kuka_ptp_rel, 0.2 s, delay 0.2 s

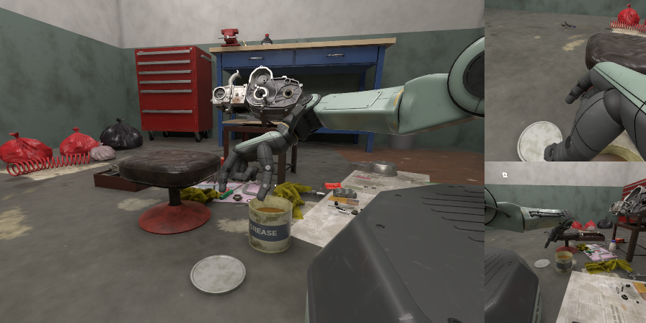R joints -39 9 80 48 -76 -36, 314 429 190, -51 14 -85, 21 98 4, 53, tips 19 7 148, 20 106 150, 8 53 89, -13 49 79. Torso joints 100. Camera -202 313 380, 95 21 -22, 22 -98 0

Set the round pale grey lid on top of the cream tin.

PTP_REL {A1 -2.09, A2 -0.31, A3 0.31, A4 -0.55, A5 0.77, A6 -6.29}
GRIP(53.7)
